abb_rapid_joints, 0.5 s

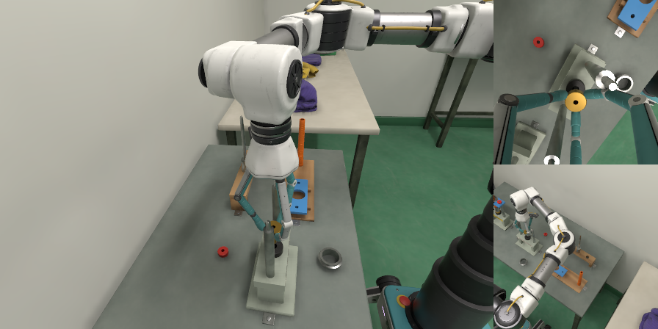R joints 98 5 -93 74 -85 89 72, 521 137 168, 0 0 -100, -100 5 0, 28, tips 0 -21 199, 18 10 199, -18 10 199. Torso joints 330. Base. Camera 489 481 560, 17 -80 -57, -98 -16 -7
MoveAbsJ [97.7,5.2,-93.4,74.2,-84.8,88.5,71.8], vmax, fine, tool0;
g_MoveTo 28.3;
Set_thumb [0.0,-20.6,198.7];
Set_index [18.2,9.8,199.0];
Set_middle [-17.6,10.3,199.2];
Set_torso [329.9];
Set_base [0.0,0.0,0.0];

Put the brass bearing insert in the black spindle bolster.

MoveAbsJ [96.3,5.1,-94.3,74.2,-85.9,87.2,71.8], vmax, fine, tool0;
g_MoveTo 13.8;
Set_thumb [0.0,-11.1,196.3];
Set_index [5.9,0.3,194.1];
Set_middle [-5.3,3.4,195.4];
Set_base [-0.1,0.0,0.0];
